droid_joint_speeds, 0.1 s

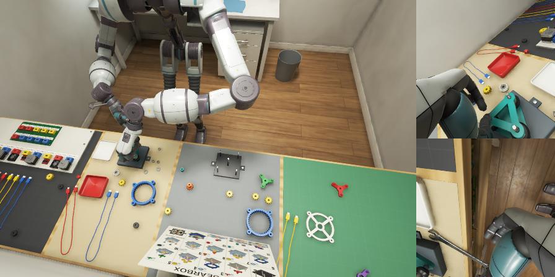R joints 1 36 -7 126 64 -58 134, 476 -137 2, 46 89 -6, -3 -5 -100, 84, tips 21 6 153, 30 110 154, 6 110 155. L joints 87 33 -85 111 34 -73 68, 676 -32 80, 0 -1 -100, -97 26 0, 7, tips 24 -37 133, 27 -74 136, 9 -55 79. Torso joints 486. Base. Camera 1069 439 984, -51 -13 -85, -18 98 -4

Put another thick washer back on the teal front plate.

[0.01, -0.01, -0.01, 0.01, -0.02, -0.01, 0.01, 0.29, 0.000, 0.000, 0.000, 0.000, 0.000, 0.000, 0.000, 0.000, 0.000, 0.05, 0.25, 0.06, 0.06, 0.20, 0.26, -0.37, 0.86, 0.000, 0.032, 0.005, -0.001, -0.033, -0.005, 0.000, -0.003, 0.016, 0.000, 0.000, 0.000, 0.00]
